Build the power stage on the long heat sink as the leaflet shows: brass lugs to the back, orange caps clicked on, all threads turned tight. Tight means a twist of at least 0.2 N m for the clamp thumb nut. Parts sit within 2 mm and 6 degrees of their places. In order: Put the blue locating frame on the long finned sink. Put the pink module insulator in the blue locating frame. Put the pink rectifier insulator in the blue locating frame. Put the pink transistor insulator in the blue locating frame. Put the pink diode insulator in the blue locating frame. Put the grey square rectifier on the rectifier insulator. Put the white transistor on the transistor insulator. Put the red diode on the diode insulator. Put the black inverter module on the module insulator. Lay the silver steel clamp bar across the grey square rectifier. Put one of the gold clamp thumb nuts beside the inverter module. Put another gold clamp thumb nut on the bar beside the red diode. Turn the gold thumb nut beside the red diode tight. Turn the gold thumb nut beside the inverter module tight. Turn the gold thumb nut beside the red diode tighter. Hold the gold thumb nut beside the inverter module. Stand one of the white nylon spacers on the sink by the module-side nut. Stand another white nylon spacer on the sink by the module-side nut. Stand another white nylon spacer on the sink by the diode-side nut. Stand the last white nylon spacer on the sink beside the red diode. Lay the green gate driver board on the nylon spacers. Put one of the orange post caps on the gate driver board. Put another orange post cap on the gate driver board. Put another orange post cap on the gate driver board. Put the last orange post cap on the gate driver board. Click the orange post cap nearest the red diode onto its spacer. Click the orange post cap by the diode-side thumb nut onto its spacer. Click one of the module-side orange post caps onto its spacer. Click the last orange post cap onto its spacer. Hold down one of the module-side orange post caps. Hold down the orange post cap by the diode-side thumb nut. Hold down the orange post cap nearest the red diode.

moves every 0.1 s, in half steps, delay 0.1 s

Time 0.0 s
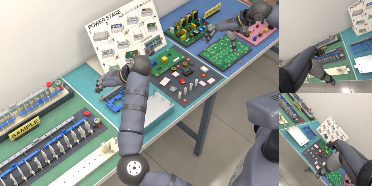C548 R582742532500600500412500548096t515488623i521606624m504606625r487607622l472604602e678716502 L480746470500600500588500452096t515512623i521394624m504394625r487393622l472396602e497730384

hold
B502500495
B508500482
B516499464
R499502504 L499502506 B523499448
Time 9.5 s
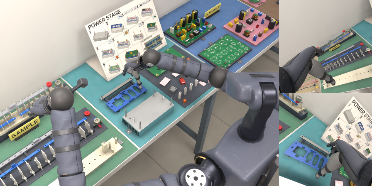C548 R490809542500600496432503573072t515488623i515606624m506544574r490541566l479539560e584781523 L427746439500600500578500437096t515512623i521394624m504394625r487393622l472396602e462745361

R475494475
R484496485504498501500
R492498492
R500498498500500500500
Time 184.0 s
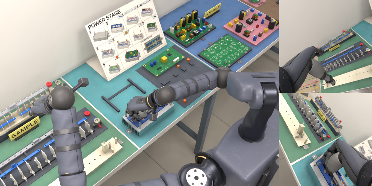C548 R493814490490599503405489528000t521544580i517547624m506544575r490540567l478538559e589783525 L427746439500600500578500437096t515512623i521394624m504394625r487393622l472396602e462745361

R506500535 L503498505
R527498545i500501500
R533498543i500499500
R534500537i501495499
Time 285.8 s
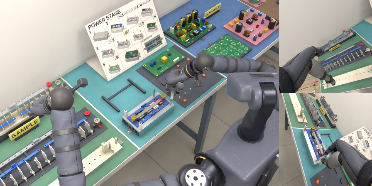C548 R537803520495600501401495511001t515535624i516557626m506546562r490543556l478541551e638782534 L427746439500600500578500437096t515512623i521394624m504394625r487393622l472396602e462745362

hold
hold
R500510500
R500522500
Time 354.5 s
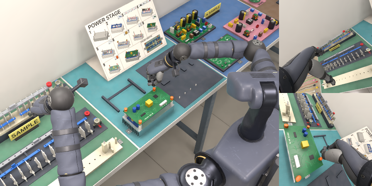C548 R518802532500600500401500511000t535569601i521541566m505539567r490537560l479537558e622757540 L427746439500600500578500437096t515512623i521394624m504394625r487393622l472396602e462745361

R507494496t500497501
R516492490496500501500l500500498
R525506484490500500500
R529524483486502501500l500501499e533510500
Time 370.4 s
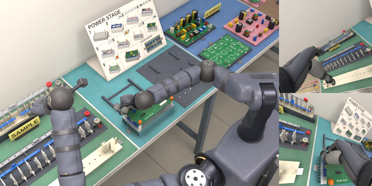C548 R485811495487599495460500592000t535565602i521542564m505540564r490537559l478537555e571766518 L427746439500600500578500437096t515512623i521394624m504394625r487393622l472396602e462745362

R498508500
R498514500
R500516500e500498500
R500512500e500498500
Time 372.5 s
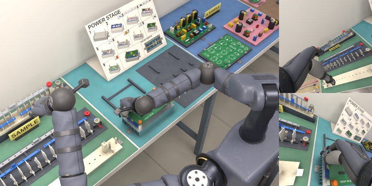C548 R485814495486599498460496591000t535565602i521542564m505541564r490537559l478537555e570767517 L428745439500600500578500437096t515512623i521394624m504394625r487393622l472396602e462745362

R500496502
R500486502m500500502
R500478502
R500482500m500499499
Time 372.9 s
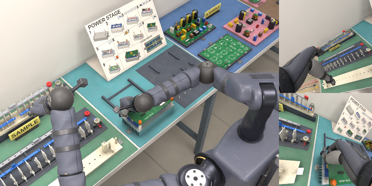C548 R485813495488599495460500592000t535565602i521542564m505542566r490537559l478537555e570767517 L427746440500600500578500437096t515512623i521394624m504394625r487393622l472396602e462745362

Rm500499497
hold
hold
R502488500e501484504
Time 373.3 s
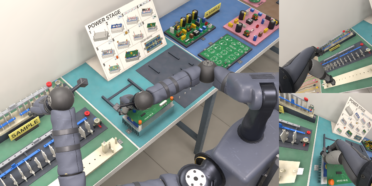C548 R485811495487599494460500592000t535565602i521542564m505540564r490537559l478537555e570766518 L427746439500600500578500437096t515512623i521394624m504394625r487393622l472396602e462745362

R502474500e499478502
R500458500
R500452500
R500466500
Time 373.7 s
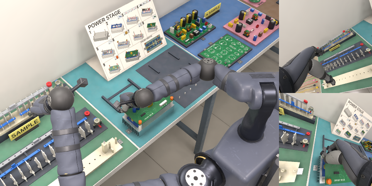C548 R485805495487599494460500592000t535565602i521542564m505540564r490537559l478537555e570761518 L427746439500600500578500437096t515512623i521394624m504394625r487393622l472396602e462745361

R500486500
hold
hold
hold
Rt499494506i500495512m500500501
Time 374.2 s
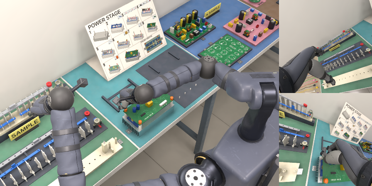C548 R485801495487599494460500592000t535565602i521542564m505540564r490537559l478537555e570760518 L427746439500600500578500437096t515512623i521394624m504394625r487393622l472396602e462745361

Rt498476518i500500540m500501503r500501501
Rt491448524i499530559m501501506r500501503l501500501
Rt486440516i497563548m501502508r500502506l501501503
Rt486448504i497561522m501502507
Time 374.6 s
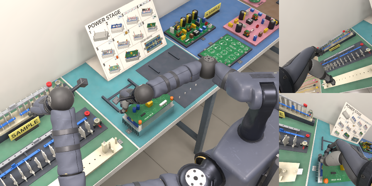C548 R485802495487599494460500592001t531530624i520553616m506541568r490538561l478537555e570760518 L427746439500600500578500437096t515512623i521394624m504394625r487393622l472396602e462745361

Rt487470497i495535501m500502505l501500502
Rt492485497i497514497l500500501
Rr500501501l500501501
Rr500501501l500501501
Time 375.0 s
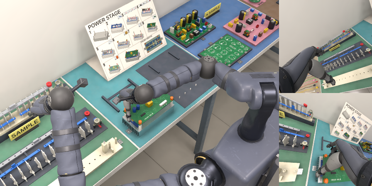C548 R485802495487599494460500592071t515488623i515605624m506543574r490540565l478538558e570760518 L427746439500600500578500437096t515512623i521394624m504394625r487393622l472396602e462745361

Rt500507501i500496501
R501496506501496498500t500515502i500487502r500500501
R501492514504490493500i500484501
R500492527507482488500i500487500
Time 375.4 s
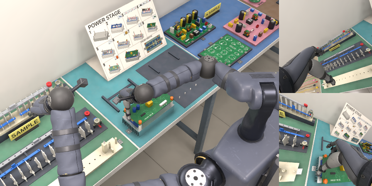C548 R485801496490599495457500590054t515499624i515593626m506543575r490540566l478539559e570759518 L427746439500600500578500437096t515512623i521394624m504394625r487393622l472396602e462745361

R502498533508476484500t500504500i500489500
R501502529507480486500i500488500
R500506518504488491500t500501498i500488500
R502506508t500508499i500488500
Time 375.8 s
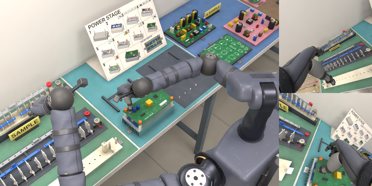C548 R486801502500600499445501583041t515504625i515578625m506543575r490540566l478539559e571757520 L427746439500600500578500437096t515512623i521394624m504394625r487393622l472396602e462745361

R500502502502498500500t500511500i500488500
Rt500511500i500495500
Rt500511500i500494500
Rt500510500
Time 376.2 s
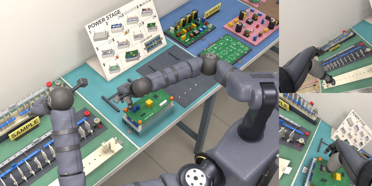C548 R486801503500600500444500583024t515517625i515569626m506543575r490540566l478539559e571757520 L427746439500600500578500437096t515512623i521394624m504394625r487393622l472396602e462745361

Rt500511500
Rt500504499i500493498m500500499r500500499
Rt501515496i502484495m500500497r500500497l500501498
Rt500502499i500498499m500501500r500501500l500500501
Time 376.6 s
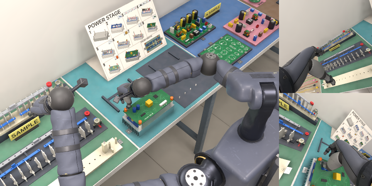C548 R486801502500600500444500583009t515528623i516559624m506543573r490540565l478539559e571757520 L427746439500600500578500437096t515512623i521394624m504394625r487393622l472396602e462745361

Rt501510498i501494498m500500499r500500499l501500499
R502502500t499496502i498510503m500500502r500500502l501500501
R502514500
R500528500l500500501
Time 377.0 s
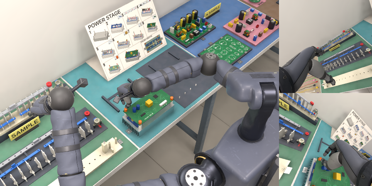C548 R486802502500600500444500583008t515530624i515562625m506544574r490540566l479539559e572758520 L427746439500600500578500437096t515512623i521394624m504394625r487393622l472396602e462745361

R500530500
R500526500
R502518501i500501500
R502512500
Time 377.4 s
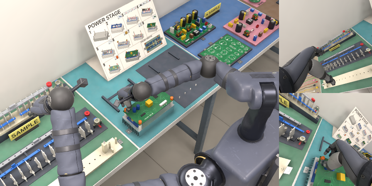C548 R486808502500600500444500583011t515528624i515565625m506544575r490540566l479539559e572761520 L427746439500600500578500437096t515512623i521394624m504394625r487393622l472396602e462745361

R500506500
hold
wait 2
Rt500505500i500495500
hold
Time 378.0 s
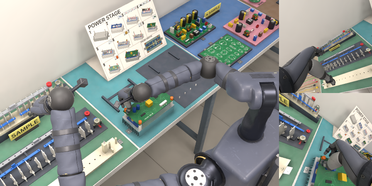C548 R486809502500600500444500583011t515528624i515565625m506544575r490540566l479539559e572762520 L427746439500600500578500437096t515512623i521394624m504394625r487393622l472396602e462745361

Rt500505500i500495500
Rt500504500i501494500
Rt500499500i501495500
Rt500501500i500497500
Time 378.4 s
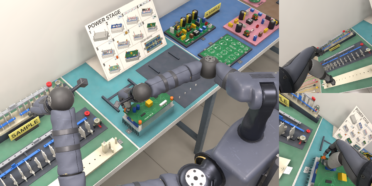C548 R486809502500600500444500583004t515533625i516559626m506544575r490540566l479539559e572762520 L427746439500600500578500437096t515512623i521394624m504394625r487393622l472396602e462745361

Rt501506498i501495498m500500499r500500499
Rt501509497i501493497m500500497r500500497l500500497
Rl501500497
R500496500t501509498i501492498m500500497r500500497e500488502
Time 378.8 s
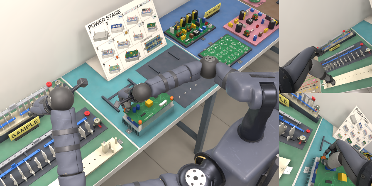C548 R486809502500600500444500583002t515533624i516558625m506544572r490540564l479539557e572762520 L427746439500600500578500437096t515512623i521394624m504394625r487393622l472396602e462745361

R500494500m500500497r500500497l501501498e500488502
R500492500m500500497r500500497l500500498
R502492500m500500497r500500497l500500498
Rm500500497r500500497l500500498
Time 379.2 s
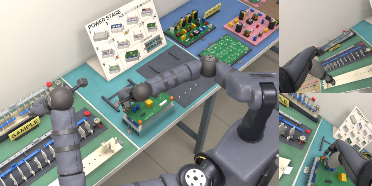C548 R486808502500600500444500583002t515534625i516558626m506544569r490540561l479539555e572760520 L427746439500600500578500437096t515512623i521394624m504394625r487393622l472396602e462745362

hold
Rm500500497r500501498l500501499
hold
hold
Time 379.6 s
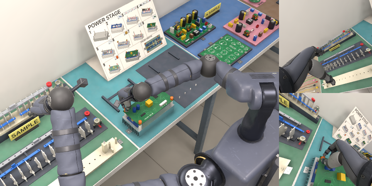C548 R486807502500600500444500583000t516536624i516557626m506544566r490540558l479540553e572760520 L427746439500600500578500437096t515512623i521394624m504394625r487393622l472396602e462745362

Rt500504499i501495498l500501499
Rt499500500i500499500l500500499
Rt500498500i500502500m500500501l500499500
Rt500496500i500504500l500499501
Rt500495500i499505500
Rt500494500i499506500
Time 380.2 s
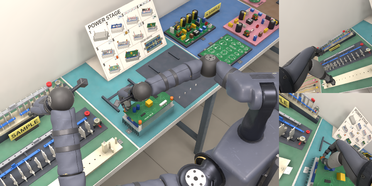C548 R486807502500600500444500583001t516535624i516557625m507544566r490541558l478540553e572760520 L427746439500600500578500437096t515512623i521394624m504394625r487393622l472396602e462745362

Rt500493500i499509500m500499503r500499503l501500502
R500500500t499496500i499506500m500498504r500498503l500500502
Rm500498504r500500505l501498503
Rm500499503r500500504l501498503
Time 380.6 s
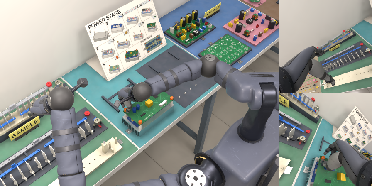C548 R486808502500600500444500583011t515528624i515566625m507543569r491540560l479540555e572760520 L427746439500600500578500437096t515512623i521394624m504394625r487393622l472396602e462745362

R500498500i500499500m500500502
R500486500m500500502r500500502l500500502
R503472497i500499500m500501502r499500502
R518466481
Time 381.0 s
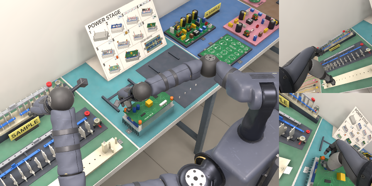C548 R486807503500600500444500583011t515528624i515566625m507542572r491540564l479538558e572759520 L427746439500600500578500437096t515512623i521394624m504394625r487393622l472396602e462745362

R535468465l500501501
R551480449m499501501
R560494440
R552508444e502504501
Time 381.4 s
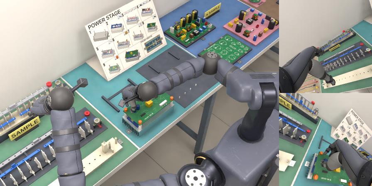C548 R494800494500600500444500583011t515528624i515566625m506543573r490540566l478539559e574758522 L427746439500600500578500437096t515512623i521394624m504394625r487393622l472396602e462745362

R541516457
R524520474
R511522487
R505522495
